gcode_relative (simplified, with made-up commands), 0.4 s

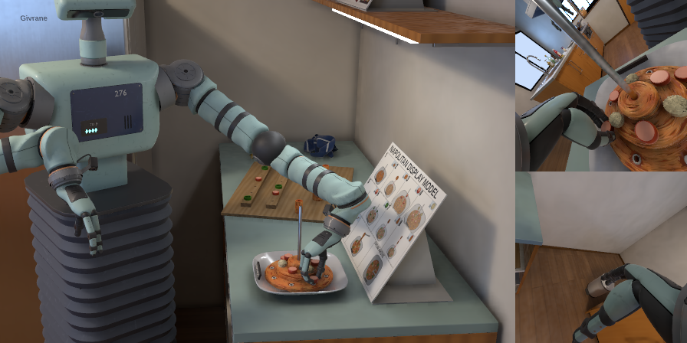R 419 -204 216, 0 0 -100, 100 0 0, 81, tips 13 -10 103, 18 89 104, 3 90 105. L 556 280 45, 0 0 -100, 0 100 0, 17, tips 13 -25 105, 18 -54 105, 4 -54 105. Base. Camera 1555 -619 752, -76 56 -32, 59 81 0

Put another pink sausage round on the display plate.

T2 G91 G1 X-0.2 Y-0.3 Z-2.9 A0.0 B0.0 C0.0 S1.8
